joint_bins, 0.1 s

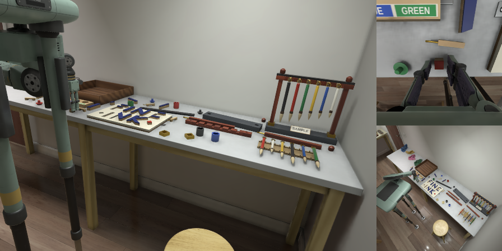R joints -86 92 83 138 83 93 -36, 535 96 831, 0 0 -100, -27 -96 0, 37. Torso joints 618. Base. Camera -609 -654 1243, 93 8 -36, 12 -99 8

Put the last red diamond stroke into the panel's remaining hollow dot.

128 128 128 128 128 128 128 78 128 128 128 128
